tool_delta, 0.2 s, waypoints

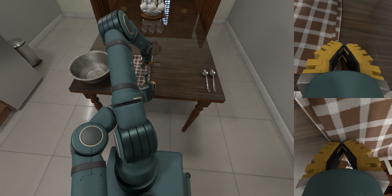R 2 630 744, 5 93 37, -99 0 15, 0. L 18 627 531, 14 57 81, 99 -7 -13, 0. Head -85 56. Camera 1408, 0 83 56, 100 0 0

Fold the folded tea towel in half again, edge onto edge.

R496500505500500500500 L497500501501500501500 E501500
